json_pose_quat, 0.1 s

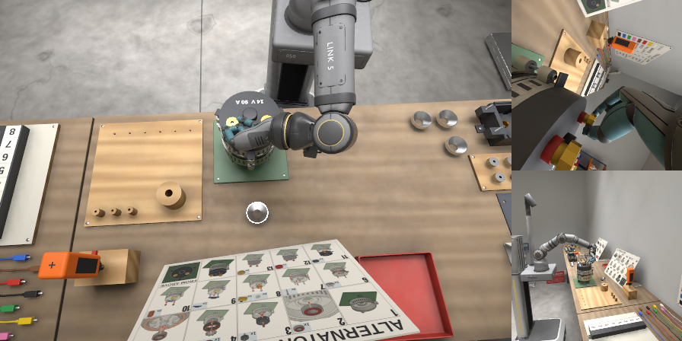R 507 -168 188, -69 -54 -49, 62 -78 -1, 11, tips 12 22 104, 13 53 105, 6 37 53. Base. Camera 781 -99 674, -35 -2 -94, -9 100 1
{"arm": {"position": [0.507, -0.168, 0.188], "rotation": [0.164, 0.813, 0.287, -0.480], "gripper": 0.011, "thumb": [0.012, 0.022, 0.104], "index": [0.013, 0.053, 0.105], "middle": [0.006, 0.037, 0.053]}, "base": [0.000, 0.000, 0.000]}

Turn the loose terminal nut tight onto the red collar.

{"arm": {"rotation": [0.164, 0.813, 0.286, -0.480], "gripper": 0.010, "thumb": [0.012, 0.021, 0.104], "index": [0.014, 0.054, 0.105]}}
